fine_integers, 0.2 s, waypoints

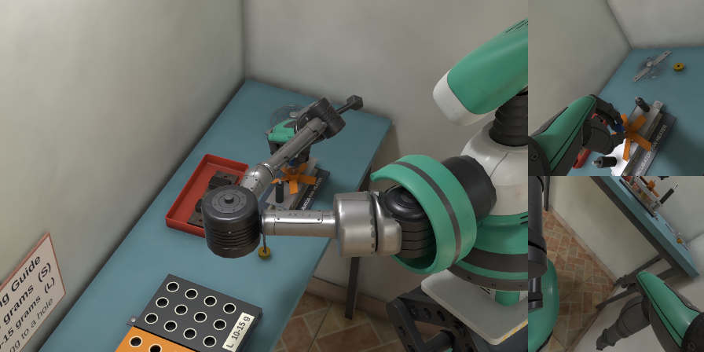R 262 -200 693, 0 0 -100, 70 71 0, 96, tips 15 -12 123, 21 106 124, 4 106 125, -12 107 122, -28 104 102. L 471 145 905, 0 0 -100, -100 -9 0, 9, tips 15 -35 124, 24 -60 125, 6 -58 125, -10 -43 56, -22 -42 51. Base. Camera -554 938 2123, 59 -41 -70, -57 -82 0
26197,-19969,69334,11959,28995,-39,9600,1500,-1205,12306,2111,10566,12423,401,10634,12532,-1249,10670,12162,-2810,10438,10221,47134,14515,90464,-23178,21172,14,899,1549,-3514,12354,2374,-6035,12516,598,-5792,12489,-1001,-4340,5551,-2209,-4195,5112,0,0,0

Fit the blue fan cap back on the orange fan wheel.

26178,-19974,69331,11960,28997,-36,9600,1492,-1201,12307,2112,10562,12425,393,10631,12533,-1256,10666,12164,-2816,10434,10224,46939,14475,89833,-23191,21138,8,0,1631,-4655,11954,2258,-5463,12316,597,-5262,12216,-1011,-4367,5526,-2156,-4156,5111,6,-7,-1
